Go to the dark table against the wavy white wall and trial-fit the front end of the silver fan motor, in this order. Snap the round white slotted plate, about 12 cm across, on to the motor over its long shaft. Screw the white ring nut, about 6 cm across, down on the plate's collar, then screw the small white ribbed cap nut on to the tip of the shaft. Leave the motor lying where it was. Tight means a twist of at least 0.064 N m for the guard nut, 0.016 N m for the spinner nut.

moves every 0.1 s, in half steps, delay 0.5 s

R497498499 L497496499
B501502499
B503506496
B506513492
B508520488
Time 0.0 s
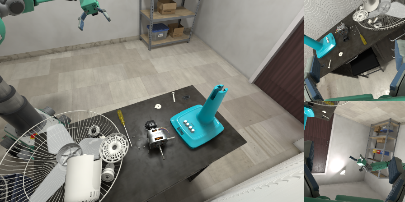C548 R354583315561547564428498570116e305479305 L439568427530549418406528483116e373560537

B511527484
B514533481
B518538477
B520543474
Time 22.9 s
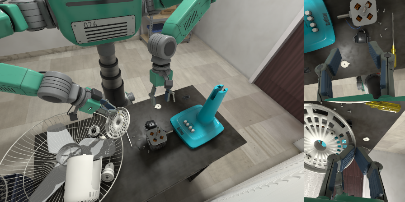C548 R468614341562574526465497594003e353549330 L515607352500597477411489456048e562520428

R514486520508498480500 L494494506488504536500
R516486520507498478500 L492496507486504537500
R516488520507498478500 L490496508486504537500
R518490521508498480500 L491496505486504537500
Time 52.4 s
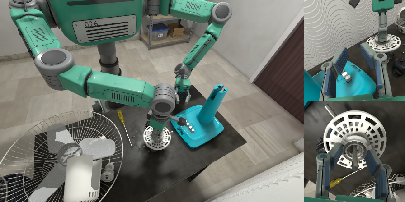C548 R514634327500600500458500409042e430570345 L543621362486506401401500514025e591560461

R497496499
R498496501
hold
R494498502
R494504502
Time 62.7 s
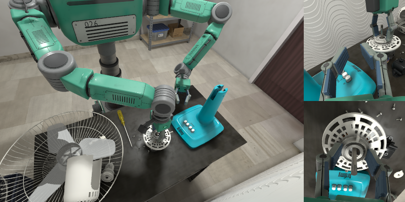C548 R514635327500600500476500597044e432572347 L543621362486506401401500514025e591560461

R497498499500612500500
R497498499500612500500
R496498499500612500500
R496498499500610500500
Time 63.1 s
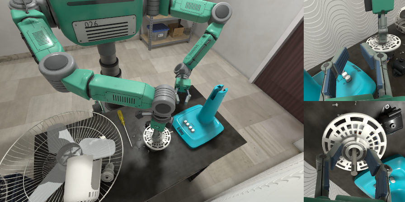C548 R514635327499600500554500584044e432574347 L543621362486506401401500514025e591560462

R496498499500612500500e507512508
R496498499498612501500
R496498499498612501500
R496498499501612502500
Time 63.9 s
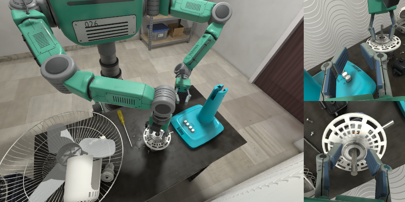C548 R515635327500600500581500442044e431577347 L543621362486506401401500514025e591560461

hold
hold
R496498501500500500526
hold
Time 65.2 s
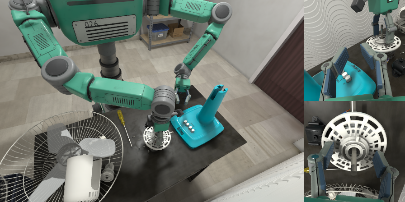C548 R514636327500600501515500401070e431578347 L543621362486506401401500514025e591560461

R496496501500396500500e509498507
R496496501500396500500
R496498501500394500500
R496496501499396498500
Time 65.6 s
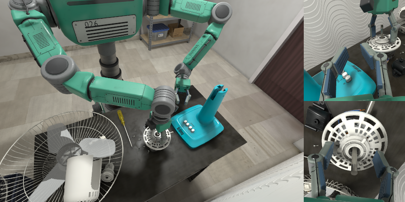C548 R514636327500600501566501425070e431576347 L543621362486506401401500514025e591560461

R496496501499396498500
R496496501499396498500
R496496501500396500500
R496496501500396500500
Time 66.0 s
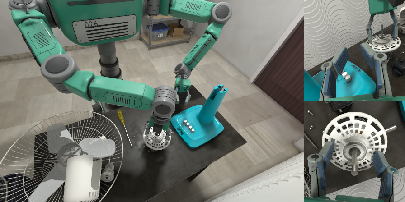C548 R514636327499600500600501492070e432575347 L543621362486506401401500514025e591560461

R499496503502396499500
R496498501502394499500
R496496501499394498500e506504504
R496496501499396498500
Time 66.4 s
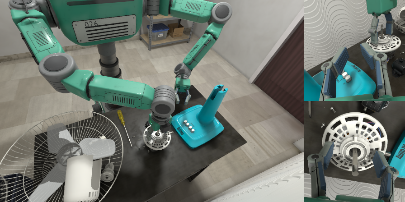C548 R514636327500600500578500563070e431574346 L543621362486506401401500514025e591560461

R496498501500396500500
R496496501500396500500
R499496503499394498500
R496496501499396498500
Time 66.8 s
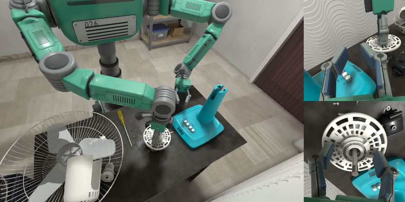C548 R514636327500600500513500599070e431573346 L543621362486506401401500514025e591560461

R496496501500396500500
R496496501500418500500
R499496503500458500500
hold
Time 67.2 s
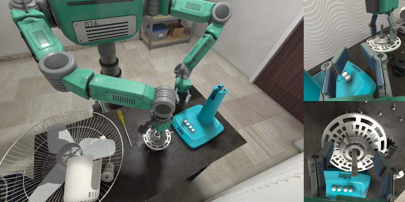C548 R514636327500600500441500581070e431572346 L543621362486506401401500514025e591560462

hold
R496498501500502500460
R496498501500500500460
R496498501500500500460
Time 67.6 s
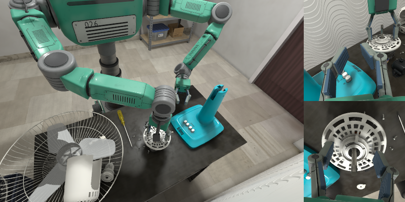C548 R514636327500600500407500537070e432572346 L543621362486506401401500514025e591560462

hold
R496496501499500498460
R496496501499500498460
R496496501500500500490
R496496501500500500490
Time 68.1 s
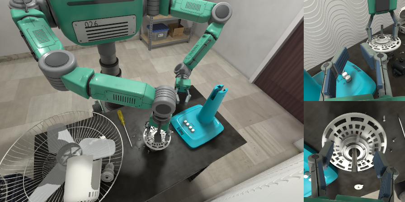C548 R514636327499600500407499536069e432572346 L543621362486506401401500514025e591560462

R496496501500524500490
R496496501500564500500
R496496501500592500500
R496496501500602500500e509510507
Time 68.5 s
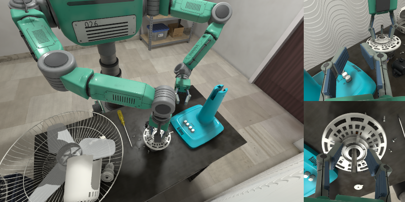C548 R514636327500600500407500536043e432572346 L543621362486506401401500514025e591560462

R496496501500604500500
R496496501500604500500
R498496501500604500500
R498496501500606500500
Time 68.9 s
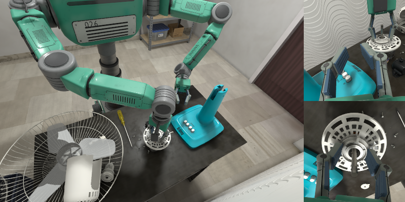C548 R514636327500600500422500562043e432572346 L543621362486506401401500514025e591560462

R498496501500606500500
R496496501500604500500
R496496499500604500500
R496496499500604500500e509510507
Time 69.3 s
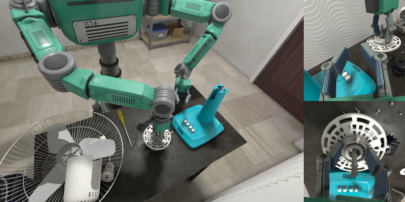C548 R514636327500600500486500599043e431573346 L543621362486506401401500514025e591560462

R496496499501604502500
R496496501501604502500
R496496501500604500500
R496496501500606500500
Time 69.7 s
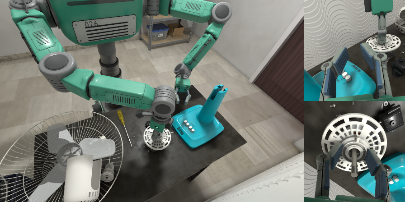C548 R514636327500600500558500581043e431574346 L543621362486506401401500514025e591560462

R496496501501606502500
R496496501501604502500
R494496502501604502500
R494496502501604502500e506510511
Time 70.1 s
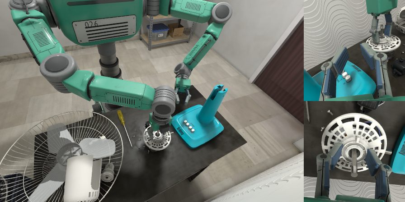C548 R514636327500600500598500519043e431575347 L543621362486506401401500514025e591560462

R494496502501604502500
R496496501501604502500
R496496501501582502500
R496496501500540500500
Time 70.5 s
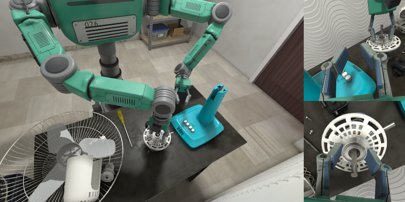C548 R515636327500600500584500446043e431576347 L543621362486506401401500514025e591560462

R496496501502510499500
hold
R496496501500500500500
hold
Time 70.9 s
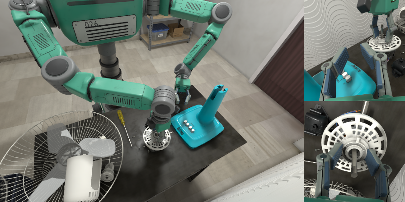C548 R514636327500600500525500403043e432578348 L543621362486506401401500514025e591560461

hold
R496496501502500499527
hold
hold
R496496501500500500500
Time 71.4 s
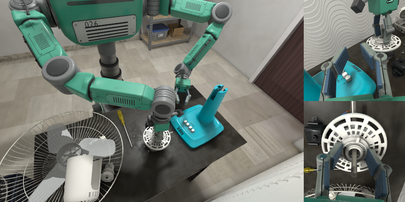C548 R514636327500600500515500401043e432578348 L543621362486506401401500514025e591560461

hold
R497496503
R497496503500476500500
R497496503500434500500
R496496501499402498500
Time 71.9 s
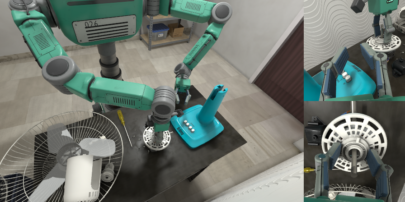C548 R514636327500600500515500401069e432578348 L543621362486506401401500514025e591560461

R496496501501390497500
R496496501500388500500
R496496501500390500500
R496498501500390500500
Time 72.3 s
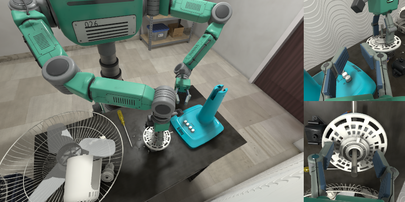C548 R514636327499600500527500404070e432577348 L543621362486506401401500514025e591560461

R496498499499390498500e506504504
R498496501499390498500
R497496503500390500500
R497496503500388500500
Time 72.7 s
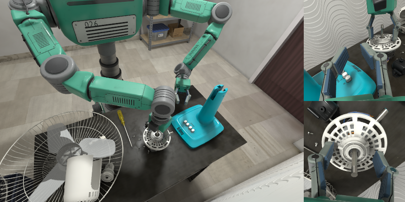C548 R514636327500600500588500452070e432575347 L543621362486506401401500514025e591560461

R496496501501390497500
R496496499501390497500
R496496499500390500500
R499496503500390500500
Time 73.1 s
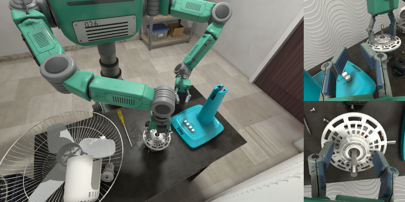C548 R514636327500600500596500529070e432575347 L543621362486506401401500514025e591560462

R499498503500388500500
R496498501499390498500
R496496501499390498500
R496496501499388498500
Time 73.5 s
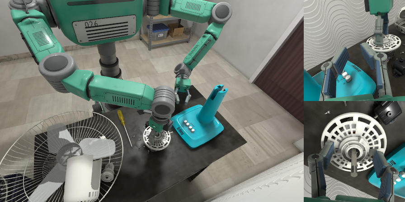C548 R514636327500600501545499589070e431574346 L543621362486506401401500514025e591560462

R496496501500388500500
R496496501500390500500
R496496501500390500500e509506507
R496496501500390500500
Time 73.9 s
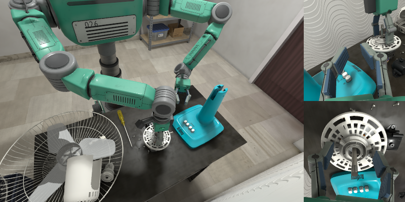C548 R514636327500600500467500594070e431572346 L543621362486506401401500514025e591560462

R496498501500390500500
R498496501499388498500
R497496503502388499500
R496496501500414500500
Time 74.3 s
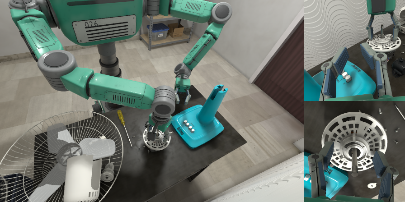C548 R514636327500600500409500542070e432572346 L543621362486506401401500514025e591560462

R496496501500458500500
R496498501500488500500
hold
R497498503500500500460
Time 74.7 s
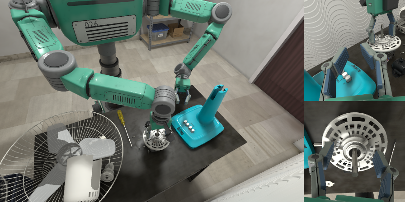C548 R514636327500600500407500463070e432571346 L543621362486506401401500514025e591560462

R497496503500500500460
R496496501499500498460
hold
R496496501500500500460
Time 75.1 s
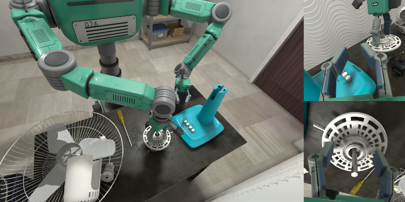C548 R514636327499600501422500437070e432571346 L543621362486506401401500514025e591560462

R499496503500500500460
R499496503500500500490
R498496501500500500490
R498496501500524500490
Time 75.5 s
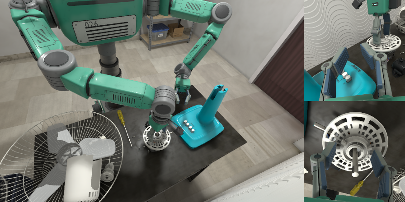C548 R514636327500600500422500437045e431571346 L543621362486506401401500514025e591560462

R499496503500566500500
R499498503500596500500
R496498501500606500500
R496498501500608500500
R496498501500608500500e506510506
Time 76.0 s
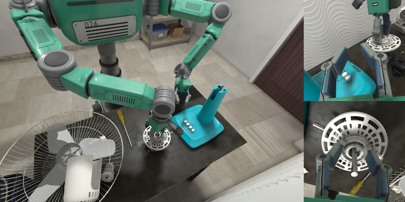C548 R514636327499600501421500439044e432571346 L543621362486506401401500514025e591560462

R496498501500608500500
R496498501501608502500
R496500501501608502500
R496500501501608502500
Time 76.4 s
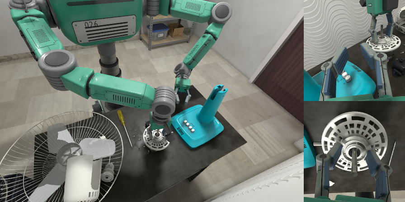C548 R514636327500600501400500502044e432571346 L543621362486506401401500514025e591560462

R496500501501608502500
R496500501501608502500
R497500503502608499500e509512507
R497500503502606499500
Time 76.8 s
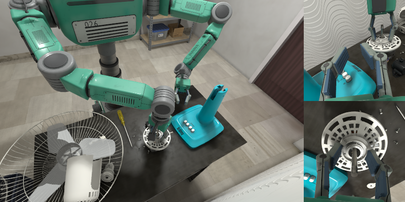C548 R514636327500600500431500572044e432572346 L543621362486506401401500514025e591560462

R497500503502608499500
R497502503502608499500
R497502503502608499500
R497502503502608499500
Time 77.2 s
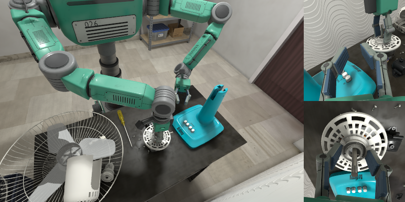C548 R514636327500600500502500600044e432573347 L543621362486506401401500514025e591560461

R497502503502608499500
R497502503500608500500e510516509
R498502505500584500500
R497502503502542499500
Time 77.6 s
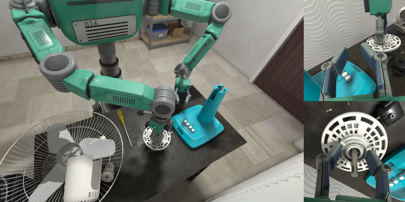C548 R514636327500600500572500569044e432574347 L543621362486506401401500514025e591560461

R497502503502512499500
hold
hold
R496498501
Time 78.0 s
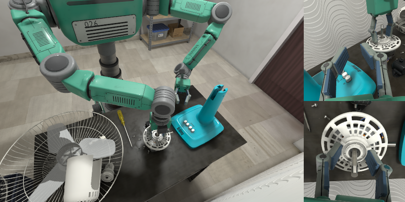C548 R514636327500600500600500500044e432576347 L543621362486506401401500514025e591560461

R496496501500500500520
hold
hold
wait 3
R496490501
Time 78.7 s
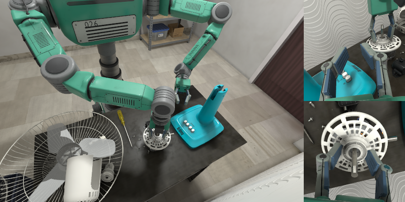C548 R514636327500600500599500489044e431576347 L543621362486506401401500514025e591560462

R496458501
R496422501
R496404501500496500500
R491410503498486501497
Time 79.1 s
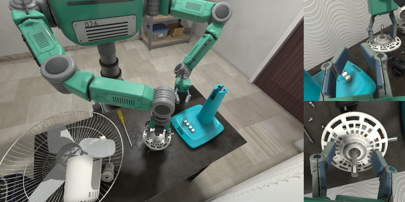C548 R514636327500600501599500489064e431576347 L543621362486506401401500514025e591560462

R479436506496462501500
R463464505494436502494
R455486506494418502500
R453496506494410500500
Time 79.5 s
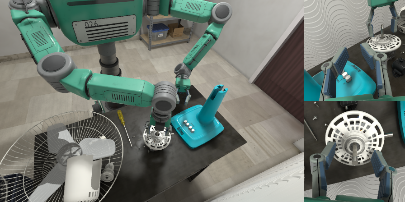C548 R514626327500600500599500490064e431570345 L543621362486506401401500514025e591560462

R452500509494408500500
R452500509492408503495e449506478
R450500510491406503500
R452502509491406503500
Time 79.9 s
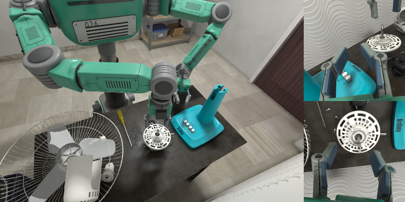C548 R509615328500600497597501523058e424565340 L543621362486505401401500514025e591560461

R451502507491408505497
R448502508490408508495
R447502511486408509500e450498486
R446502509484408510497
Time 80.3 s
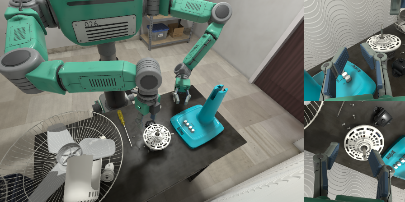C548 R500615329503600492561505579053e412565334 L543621362486506401401500514025e591560462

R444504510483410511500
R443504508479410512497
R441506509476410515500e446486492
R440504511474412516500e445490495
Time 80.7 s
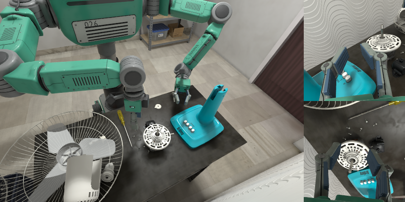C548 R489616330506599486498514599048e400564330 L543621362486506401401500514025e591560462

R440504511475412513500
R442506510475412513495
R441510509476416515500
R443512508474422516500e435492502
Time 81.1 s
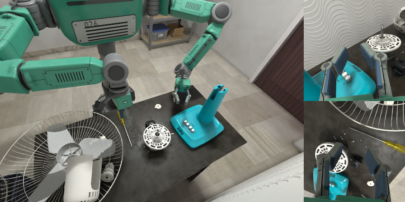C548 R478618332510597477436524573042e388561327 L543621362486506401401500514025e591560462

R446520509473430514500e438502506
R446530509472436512495e439508507 Le498498494
R446540509471444513500e446514509 Le497496491
R444550510470452511500
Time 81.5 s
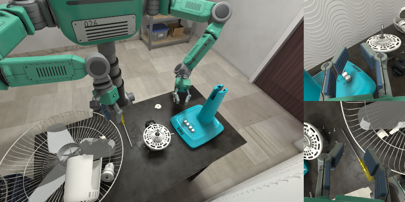C548 R466620334519593468404525515037e374557326 L543621362486506401401500514025e591560461

R444560510470458511500
R448556508469464509500
R469534507481476505500
R489510504494492502497
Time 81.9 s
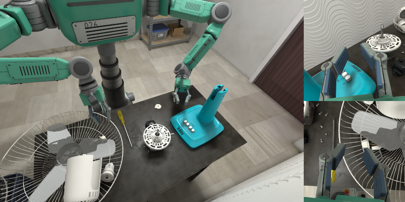C548 R455625335528588461408513463032e361558328 L543621362486506401401500514025e591559461

hold
hold
hold
hold
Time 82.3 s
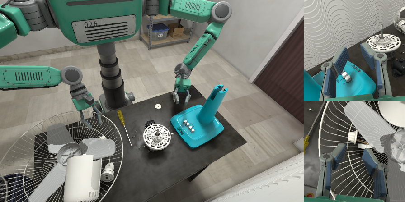C548 R444637337535580452423496436032e352563330 L542621362486506401401500514025e591559461

hold
hold
hold
R501498502
